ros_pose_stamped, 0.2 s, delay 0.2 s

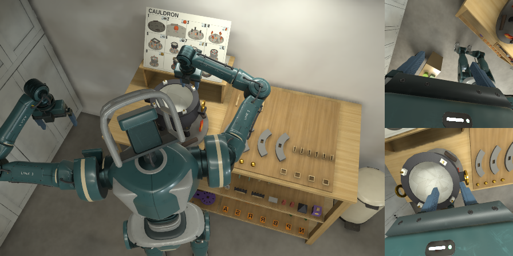R 483 -160 339, 13 -4 -99, -38 -92 -1, 50. L 299 364 403, 0 0 -100, 0 -100 0, 110. Base. Camera -483 -111 1469, 55 -3 -84, -10 -99 -4
right_pose: {position: {x: 0.4827, y: -0.1604, z: 0.3385}, orientation: {x: 0.979, y: -0.194, z: 0.068, w: 0.008}}
right_gripper: {position: 0.0505}
left_pose: {position: {x: 0.2988, y: 0.3636, z: 0.4028}, orientation: {x: 1.000, y: 0.001, z: 0.000, w: 0.001}}
left_gripper: {position: 0.1100}
base: {forward: 0.0000, left: 0.0000, turn_left: 0.000}

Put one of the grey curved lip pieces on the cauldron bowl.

right_pose: {position: {x: 0.4498, y: -0.2485, z: 0.3189}, orientation: {x: 0.980, y: -0.198, z: 0.024, w: 0.002}}
left_pose: {position: {x: 0.2987, y: 0.3636, z: 0.4027}, orientation: {x: 1.000, y: 0.001, z: 0.000, w: 0.000}}
